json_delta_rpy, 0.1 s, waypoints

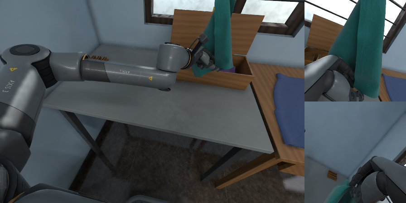R 655 -98 437, 13 42 -90, 27 86 44, 0, tips 17 43 121, 24 57 125, 6 55 123, -14 43 56. L 600 -128 219, 7 -86 -51, -100 -9 0, 18, tips 17 -30 124, 25 -64 125, 6 -64 125, -13 -40 66. Base. Head 12 49. Camera 127 16 510, 65 13 -75, 20 -98 0

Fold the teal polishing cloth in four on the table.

{"right": {"position": {"x": -0.8, "y": -0.7, "z": 0.2}, "rotation": {"roll": 0.0, "pitch": 0.0, "yaw": -0.6}, "grip": 0.01, "thumb": {"thumb_x": 3.0, "thumb_y": 19.5, "thumb_z": -9.0}, "index": {"index_x": -0.9, "index_y": -12.5, "index_z": -5.5}, "middle": {"middle_x": 0.0, "middle_y": -8.8, "middle_z": -4.7}, "ring": {"ring_x": 0.1, "ring_y": -0.3, "ring_z": 0.4}}, "left": {"position": {"x": -1.4, "y": -5.3, "z": -0.1}, "rotation": {"roll": -0.5, "pitch": 0.0, "yaw": -8.3}, "grip": 0.21, "thumb": {"thumb_x": 0.1, "thumb_y": 1.2, "thumb_z": 0.1}, "index": {"index_x": 0.5, "index_y": -1.1, "index_z": 0.1}, "middle": {"middle_x": 0.0, "middle_y": -1.0, "middle_z": 0.2}, "ring": {"ring_x": 0.0, "ring_y": 0.0, "ring_z": 0.4}}, "base": {"forward": -0.1, "left": 0.0, "turn_left": 0.0}, "head": {"pan": 0.0, "tilt": -0.1}}
